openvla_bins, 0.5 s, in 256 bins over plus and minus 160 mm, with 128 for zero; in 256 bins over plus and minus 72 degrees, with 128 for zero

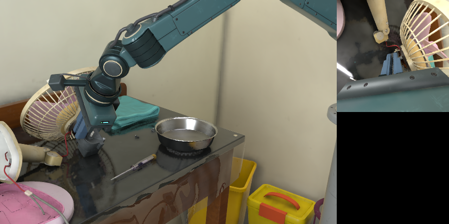R -186 40 882, -44 61 66, -35 -79 50, 6. Camera 426, 4 -94 -35

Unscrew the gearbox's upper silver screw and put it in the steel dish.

128 128 128 128 128 127 0
